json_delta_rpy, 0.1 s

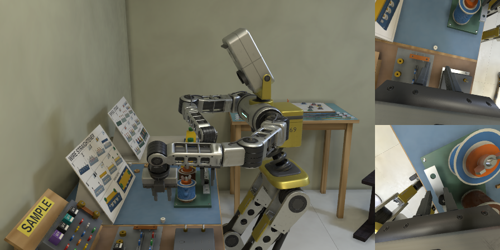R 301 131 69, 0 1 -100, 95 -32 -1, 29. L 501 380 147, -7 -41 -91, -99 17 0, 35. Base. Camera 555 1540 733, -12 -95 -28, -99 13 -2

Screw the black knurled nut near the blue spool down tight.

{"right": {"position": {"x": -0.3, "y": -4.8, "z": -0.1}}}
